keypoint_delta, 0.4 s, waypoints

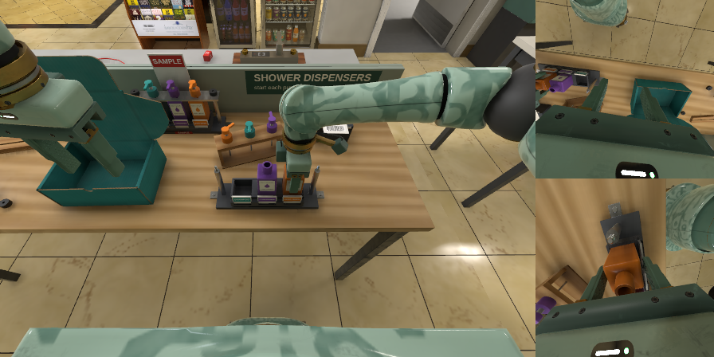R 63 460 326, 0 100 0, 1 0 -100, 62. L -251 249 197, 0 100 0, -100 0 9, 58. Base. Head 0 55. Camera 1351, 0 82 57, 100 0 0

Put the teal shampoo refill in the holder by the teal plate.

R500455500500501500500501500
